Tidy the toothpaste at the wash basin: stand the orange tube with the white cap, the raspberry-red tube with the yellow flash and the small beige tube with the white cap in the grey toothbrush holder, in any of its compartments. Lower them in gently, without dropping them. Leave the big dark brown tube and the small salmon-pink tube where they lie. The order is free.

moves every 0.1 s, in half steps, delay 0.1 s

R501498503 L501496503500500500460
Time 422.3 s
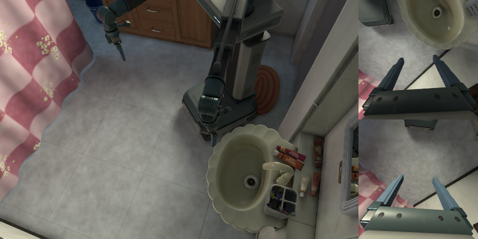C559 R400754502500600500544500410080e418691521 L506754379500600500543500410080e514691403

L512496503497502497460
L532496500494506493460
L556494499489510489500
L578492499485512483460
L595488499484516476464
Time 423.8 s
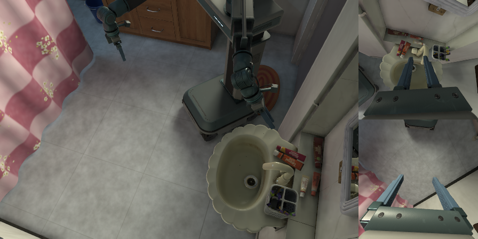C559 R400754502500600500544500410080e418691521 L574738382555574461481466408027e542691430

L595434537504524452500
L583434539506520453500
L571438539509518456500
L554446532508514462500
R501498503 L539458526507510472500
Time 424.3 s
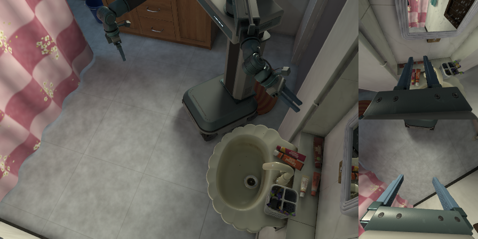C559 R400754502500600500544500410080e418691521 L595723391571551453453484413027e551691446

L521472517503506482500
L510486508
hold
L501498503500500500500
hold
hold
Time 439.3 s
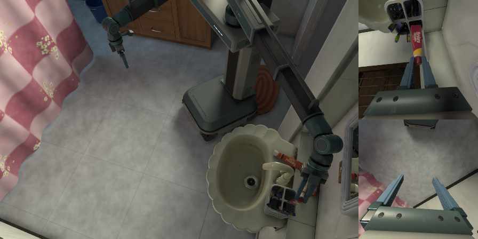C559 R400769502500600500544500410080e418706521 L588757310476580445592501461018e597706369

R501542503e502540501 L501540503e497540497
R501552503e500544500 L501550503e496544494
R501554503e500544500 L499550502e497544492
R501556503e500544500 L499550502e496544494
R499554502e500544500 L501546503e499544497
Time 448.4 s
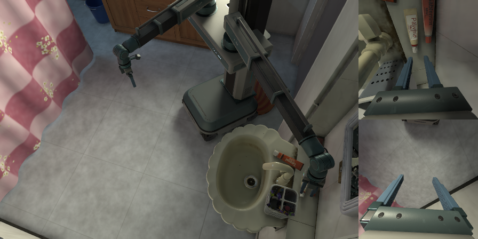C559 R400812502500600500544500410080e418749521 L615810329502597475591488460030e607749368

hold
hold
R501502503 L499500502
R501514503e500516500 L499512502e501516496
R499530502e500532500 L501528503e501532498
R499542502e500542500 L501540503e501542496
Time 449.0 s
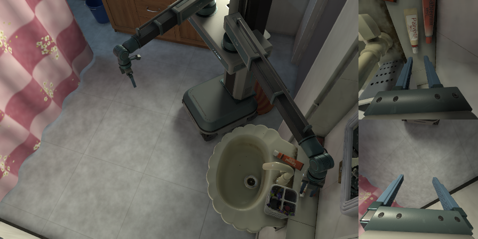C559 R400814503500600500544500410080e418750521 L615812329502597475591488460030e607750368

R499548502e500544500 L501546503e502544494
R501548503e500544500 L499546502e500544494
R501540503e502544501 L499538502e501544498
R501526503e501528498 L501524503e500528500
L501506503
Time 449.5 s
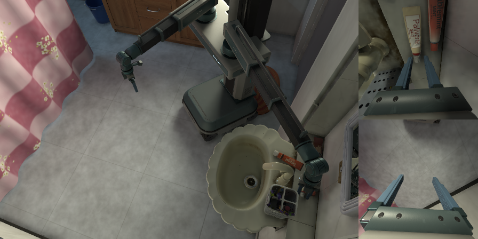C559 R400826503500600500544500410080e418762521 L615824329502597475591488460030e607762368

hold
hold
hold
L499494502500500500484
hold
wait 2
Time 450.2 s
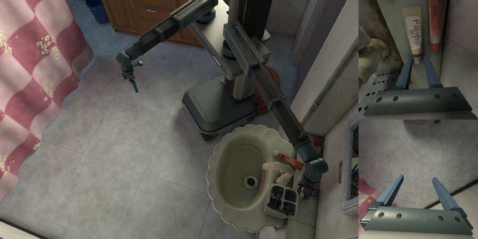C559 R400826503500600500544500410080e418763521 L615825329502597475591488460026e606763368

L502496501500500500494
hold
L501496503
hold
hold
R499494502 L501492503
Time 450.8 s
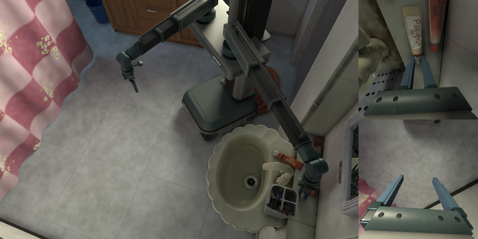C559 R400826503500600500544500410080e418763521 L615825329502597475591488460017e607763368

R500482500e501484498 L501480503e501484498
R499468502e501472498 L499466502e501472498
R501464503e500466500 L499462502e501466498
R501474503e502476501 L501470503e501476498
hold
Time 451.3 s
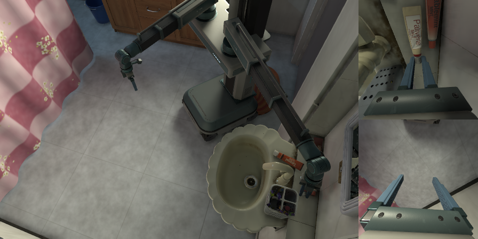C559 R400820503500600500544500410080e418758521 L615819329502597475591488460017e607758368

hold
hold
hold
L503496519504502501500
L508498540507504503500
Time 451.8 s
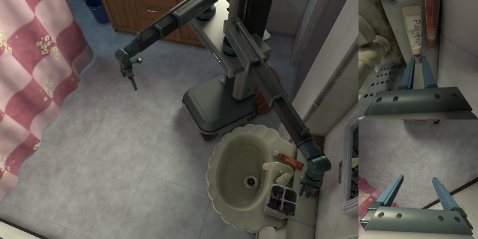C559 R400820502500600500544500410080e418757521 L615818329502597475591488460017e607757368

L510498562509508504500
L510498579509516504500
L507498595507526505500
L504496605503536503500
L495494601499546502500
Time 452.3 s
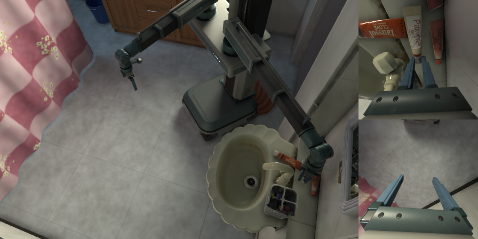C559 R400820502500600500544500410080e418757521 L617819349495598482583494445017e611757381

L487494594494554500500
L479492580490558498500
L475492570491558496500
L471494562491558494500
L468494558493558497500
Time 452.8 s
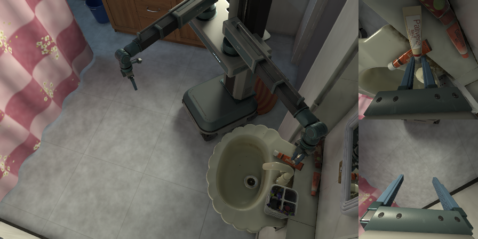C559 R400820503500600500544500410080e418757521 L612818372487597481545488411017e611757405

L468494558494560498500
L466494558494560498500
L464496559498560499500
L464496559501558503500
L465496555505552504500
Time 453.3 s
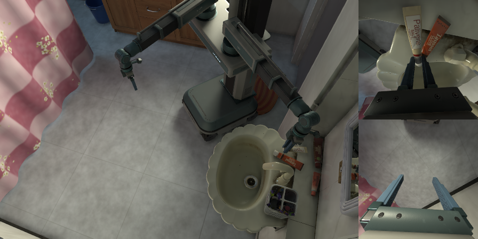C559 R400820503500600500544500410080e418757521 L603818387479597486490484402017e607757418

L469494550507546505500
L478494541504536506500
L484494530504526506500
L491494518503514503500
L497496507
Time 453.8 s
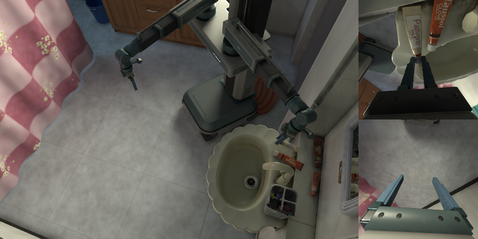C559 R400820502500600500544500410080e418757521 L596817398472596499458486410017e604757422

hold
hold
L501498503
R499508502e500510500 L501508503e497510501
R499524502e500526500 L499524502e497526501
R499538502e500538500 L499536502e497538501
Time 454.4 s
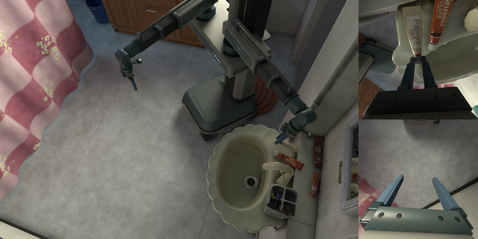C559 R400821502500600500544500410080e418758521 L596819398472596499458487410017e604758422

R501538503e502540501 L499538502e500540500
R501530503e502532501 L501530503e500532500
hold
R499500502
hold
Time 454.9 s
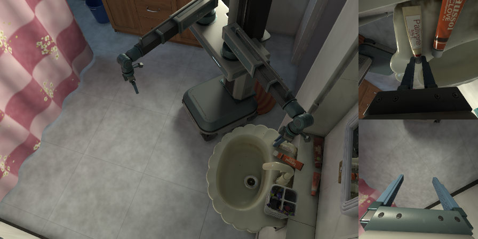C559 R400829502500600500544500410080e418766521 L596827398472596499458486410017e604766422

hold
hold
L499498502500500500513
hold
hold
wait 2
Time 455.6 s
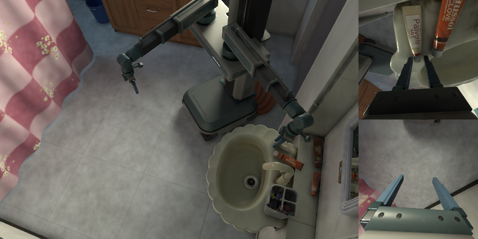C559 R400829502500600500544500410080e418766521 L596827398472596499458487410030e604766422

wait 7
R501494503 L501494503
R501486503e500488500 L501486503e499488502
R499482502e500484500 L499480502e499484502
R499484502e500488500 L499484502e497488501
hold
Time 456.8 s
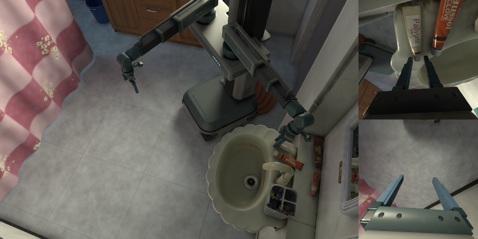C559 R400827502500600500544500410080e418764521 L596825398472596499458487410030e604764422

hold
L501498503499500497500
L501502503495500490500
L499506502492498482500
L499506502489498474500
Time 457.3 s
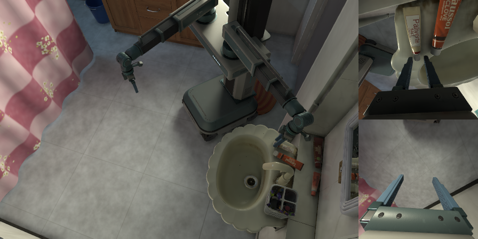C559 R400826502500600500544500410080e418764521 L596825398475597498457487411030e603764423

L499504502486498469500
L499500504486498464500
L501494503485496462500
L501486503484496459500
L499478502484498459500
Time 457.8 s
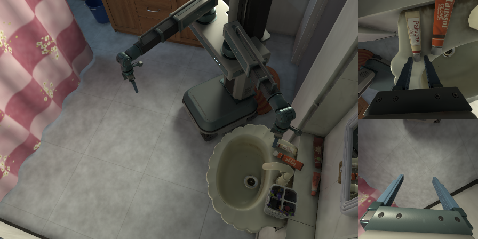C559 R400826502500600500544500410080e418764521 L596826398505599486456489411030e586764431

L499468504483498457500
L500458504482496454500
L501450503482496454500
L499442502483496457500
L499434502483498457500
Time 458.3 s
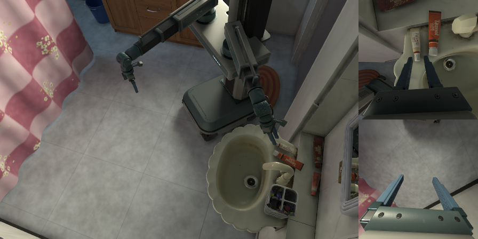C559 R400826502500600500544500410080e418764521 L596817399544585471455494411030e566764441

L500428504483498457500
L503426503484496459500
L501426503485496462500
L501426503486498464500
L501428503488498465500
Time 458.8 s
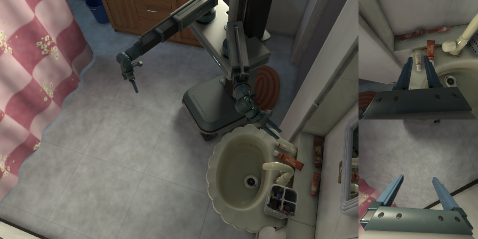C559 R400826502500600500544500410080e418764521 L596799399573556462456497410030e551764448

L501436503490498470500
L501446503490498477500
L501466503493500486500
L501486503498500495500
hold
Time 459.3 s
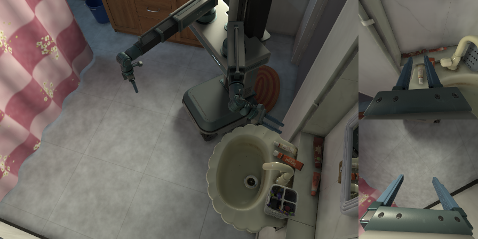C559 R400826502500600500544500410080e418764521 L596785399585534459456499410030e546764450

hold
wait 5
R501500503 L501502503
R501512503e500514500 L501512503e501514498
R499526502e500528500 L502526501e500528500
R499540502e500538500 L502538501e501538498
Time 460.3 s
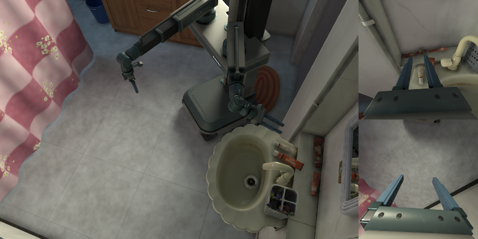C559 R400828503500600500544500410080e418765521 L596786399585533459456500410030e546765450

R501550503e500544500 L501550503e503544499
R501556503e502544501 L501556503e503544499
R500556500e500544500 L501552503e503544499
R500556500e500544500 L499548502e500544500
R501554503e502542501 L499546502e500542500
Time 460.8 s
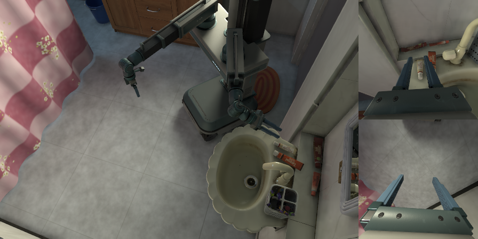C559 R400840503500600500544500410080e418777521 L596799399584535459456500410030e546777449

R501554503e501544503 L501546503e500544500
R501552503e500542500 L501544503e500542500
R499554502e500544500 L501546503e500544500
R499548502e500542500 L499540502e498542499
R501536503e500540500 L499528502e497540501
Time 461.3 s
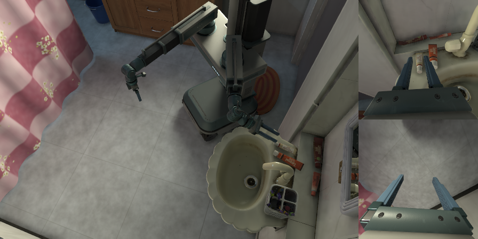C559 R400852503500600500544500410080e418789521 L596811399584535459456500410030e546789449

R502518501e502520501 L501512503e498520499
hold
L501496503
hold
hold
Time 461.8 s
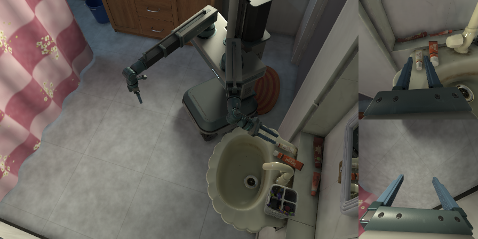C559 R400857502500600500544500410080e418794521 L596815399585533459456500410030e546794450

L502506501501500503500
L507514498503500508500
L512520496505502510500
L513522494505502510500
L510522497505502510500
L504520500505502510500
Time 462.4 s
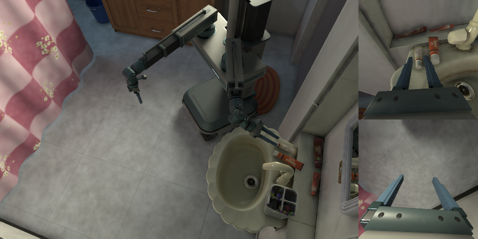C559 R400857502500600500544500410080e418794521 L598819398582539459456500410030e549794448

L502516501505500509500
L502514501503500508500
L501512503503500508500
L500508504502500505484
L499504502
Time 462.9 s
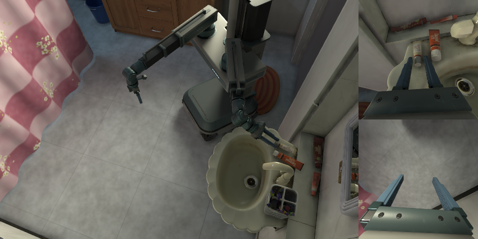C559 R400857502500600500544500410080e418794521 L599825398578548461455500411030e551794447

L502502501501502503500
hold
hold
L499498502500500500494
hold
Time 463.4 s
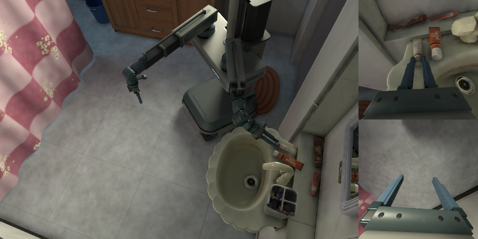C559 R400857502500600500544500410080e418794521 L599826397577550461454500411017e552794447

hold
R499496502 L499496502
R499492502 L499490502
R501484503e499486502 L501482503e500486500
R501476503e502478501 L501474503e500478500
R501468503e500470500 L501468503e500470500
R499462502e500464500 L501460503e500464500
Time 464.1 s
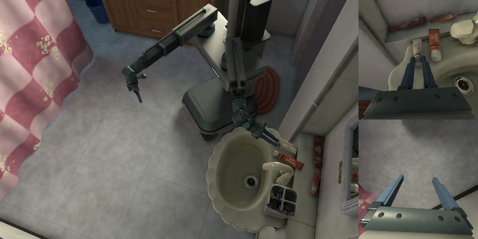C559 R400854503500600500544500410080e418792521 L599823398577550460454500411017e551792447

R499454502e500460500 L501454503e498460499
R501448503e500458500 L499448502e498458499
R502442501e502456501 L499442502e496456500
R502442501e500456500 L501442503e497456501
R499442502e500456500 L501446503e498456499
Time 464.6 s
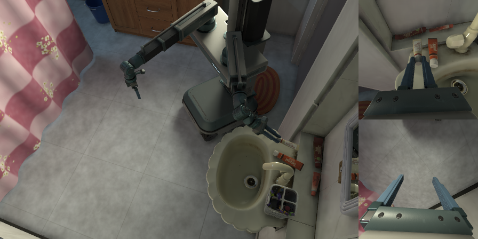C559 R400843503500600500544500410080e418780521 L598811398578549460454500411017e551780447

R499440502e500458500 L501446503e498458499
R499442502e500458500 L501448503e498458499
R501440503e502456501 L502446501e498456499
R501440503e502456501 L502446501e498456499
R501440503e500456500 L501448503e498456499
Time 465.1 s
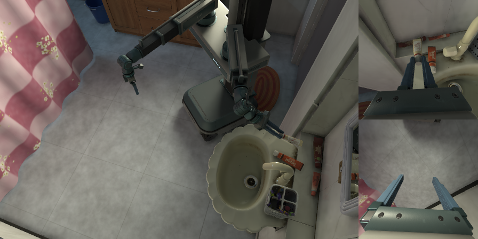C559 R400831503500600500544500410080e418768521 L599798398578548460454500411017e551768447

R502440501e500456500 L501448503e500456500
R500440500e500458500 L501448503e498458499
R499438502e500456500 L499446502e498456499
R501442503e499456502 L499450502e498456499
R501442503e502456501 L501450503e500456500
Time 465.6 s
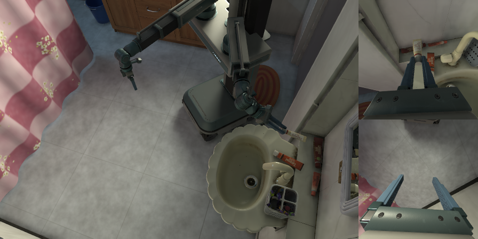C559 R400818502500600500544500410080e418755521 L599786397578548460454500411017e551755447

R501442503e500458500 L501448503e500458500
R499440502e500456500 L501446503e498456499
R499440502e500456500 L501446503e498456499
R501440503e500456500 L501448503e500456500
R501442503e502456501 L501448503e500456500
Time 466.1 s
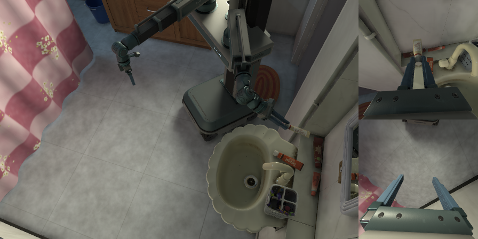C559 R400806502500600500544500410080e418743521 L599773397578549460454500411017e551743447

R501440503e500458500 L501446503e498458499
R501440503e500456500 L501448503e498456499
R501440503e500456500 L499448502e498456499
R499440502e500456500 L501448503e498456499
R499442502e500456500 L501448503e500456500
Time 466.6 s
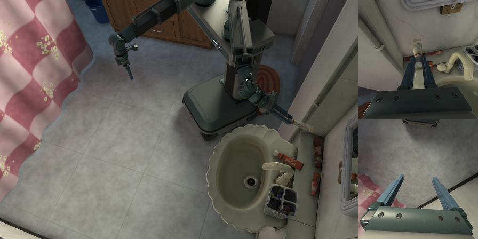C559 R400793503500600500544500410080e418730521 L599761397578549460454500411017e551730447

R501440503e500456500 L501448503e500456500
R501442503e502458501 L501448503e498458499
R501442503e500456500 L501448503e498456499
R501444503e500458500 L501450503e500458500
R501448503e500458500 L501454503e500458500
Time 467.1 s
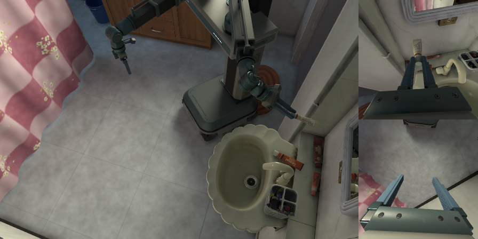C559 R400780503500600500544500410080e418718521 L599748397578549460454500411017e551718447

R499454502e500458500 L500460504e501458498
R499464502e500466500 L500468504e501466498
R501476503e500478500 L499476502e501478498
R501486503e502490501 L499486502e499490497
hold
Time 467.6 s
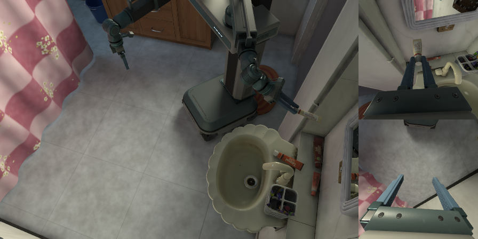C559 R400771503500600500544500410080e418708521 L599740398577550461454500411017e551708447

L501496503
hold
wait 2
L501508492496494509500
L499522480493488519500
L498532462487484527500
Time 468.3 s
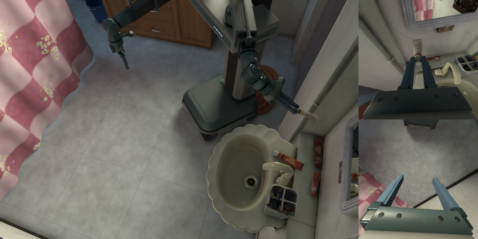C559 R400770503500600500544500410080e418707521 L599740397576552461456498410017e552707446

L497540447483480536500
L496546429476478544500
L492544417473476547500
L488538409470474548500
L489532408470474548500
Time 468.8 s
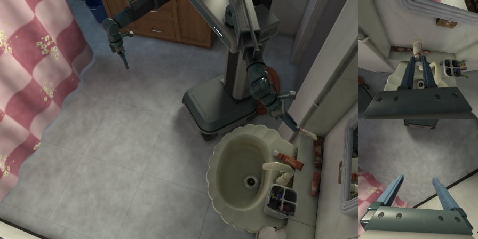C559 R400770502500600500544500410080e418707521 L597751380562570464480469407017e558707428

L492524406468472548500
L494518407468472548500
L495514410470470548500
L496510412473468547500
L498506418477468547500
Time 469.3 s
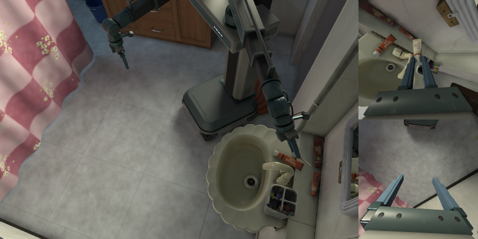C559 R400770502500600500544500410080e418707521 L595759353537581456525445420017e569707406

L499504422480468550500
L498504428485466550500
L500504434488466551500
L497504443495466552500
L495504453501468552500
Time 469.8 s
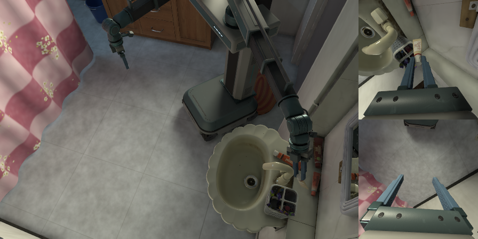C559 R400770502500600500544500410080e418707521 L594761332513586450571457445017e582707388

L491502462504472549500
L491500473507476543500
L491498486508484533500
L491496494508490524500
L496496499
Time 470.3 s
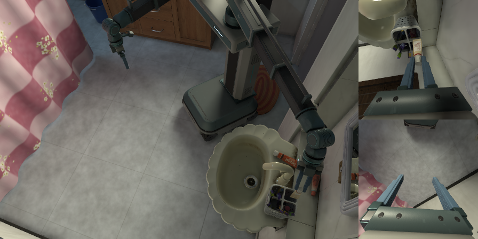C559 R400770502500600500544500410080e418707521 L592763322488588454593495465017e594707375

hold
L499494502500500500500
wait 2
R501498503 L500496504
R501504503e500506500 L500502504e500506500
R501516503e500520500 L501514503e500520500
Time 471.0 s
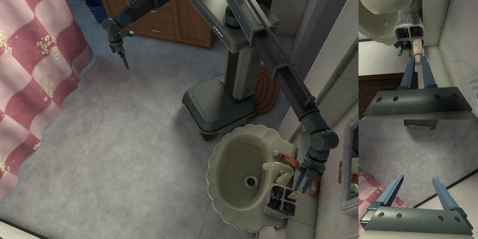C559 R400770502500600500544500410080e418707521 L591763321484588456594500467017e595707373

R501532503e500534500 L501528503e501534498
R499542502e500542500 L501540503e500542496
R499552502e500544500 L501550503e498544493
R501554503e500544500 L499552502e497544490
R501554503e502544501 L499550502e498544493
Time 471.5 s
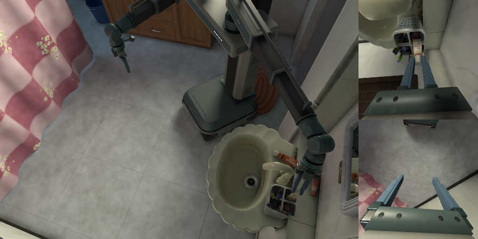C559 R400779502500600500544500410080e418716521 L591772321485589456594500467017e595716373

R501554503e500542500 L501548503e500542496
R501552503e500542500 L501546503e501542498
R501554503e500544500 L501546503e501544498
R499552502e500544500 L501546503e500544500
R499554502e500544500 L501546503e501544498
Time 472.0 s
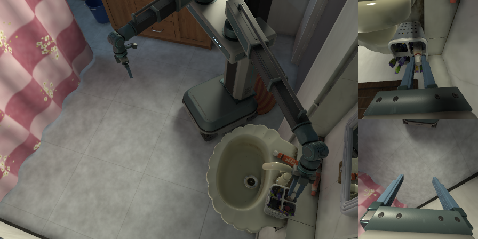C559 R400792502500600500544500410080e418729521 L591785321485589457594500467017e595729372

R501554503e500544500 L501548503e501544498
R501550503e502544501 L501544503e500544500
R501544503e500544500 L500538504e502544505
R501530503e500532500 L500524504e502532505
L501506503
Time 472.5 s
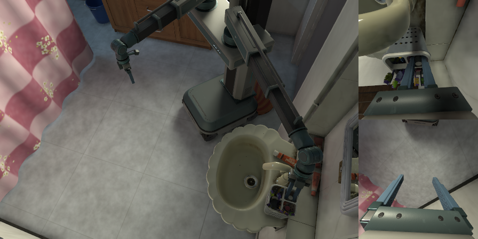C559 R400804502500600500544500410080e418741521 L591797321484589456594500467017e595741373

hold
hold
R499498502
hold
L499496502500500500510
L499496502500500500504
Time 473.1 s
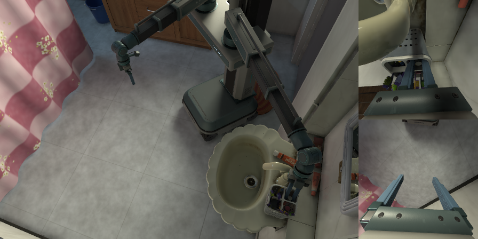C559 R400806502500600500544500410080e418743521 L591799321484588456594500467017e595743373

hold
hold
hold
hold
hold
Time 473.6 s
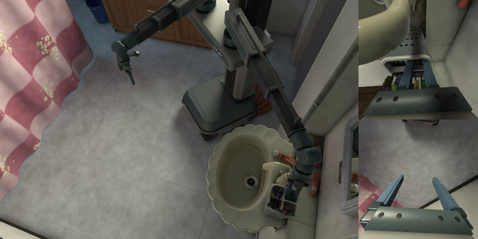C559 R400806502500600500544500410080e418743521 L591799321484588456594500467021e595743373

hold
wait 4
R501494503 L501490503
R501482503e500484500 L501478503e501484503
R501464503e500468500 L501460503e501468503
R501450503e500458500 L499446502e500458504
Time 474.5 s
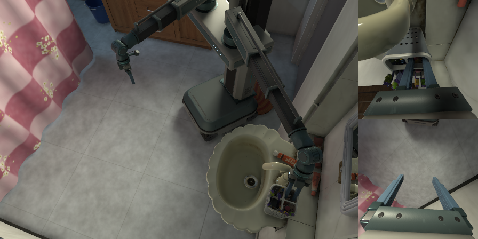C559 R400803502500600500544500410080e418741521 L591796321484588456594500467021e595741373

R501442503e500454500 L499440502e502454507
R499444502e500456500 L501442503500500500500e502456505
R499448502e500456500 L501448503e502456501
R501460503e500462500 L501460503e498462495
hold
